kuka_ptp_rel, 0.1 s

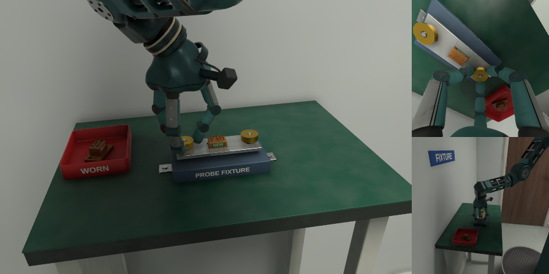R joints -63 30 52 -37 -97 -69, 333 352 56, 0 0 -100, -67 74 0, 27, tips 0 -23 152, 20 12 152, -17 10 152. Torso joints 803. Base. Camera -102 129 326, 81 34 -48, 37 -93 -4

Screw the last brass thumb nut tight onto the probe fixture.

PTP_REL {A1 0.01, A2 -2.96, A3 4.99, A4 -0.12, A5 5.86, A6 -10.67}
GRIP(34.7)
SET_thumb({thumb_x 0.0, thumb_y -4.4, thumb_z 0.2})
SET_index({index_x 3.8, index_y 3.1, index_z -0.5})
SET_middle({middle_x -4.0, middle_y 2.0, middle_z -0.1})
